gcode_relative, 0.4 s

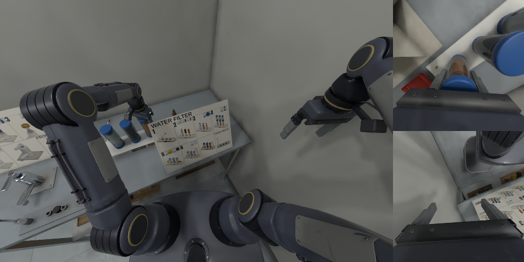R 260 -358 382, 0 0 -100, 0 100 0, 110. L 544 244 141, 0 0 -100, 39 92 0, 57. Base. Camera 45 -6 720, 59 -4 -80, -7 -100 0

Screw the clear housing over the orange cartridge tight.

T2 G91 G1 X-0.1 Y-0.1 Z-0.3 A0.0 B-0.1 C-46.2 S51.0
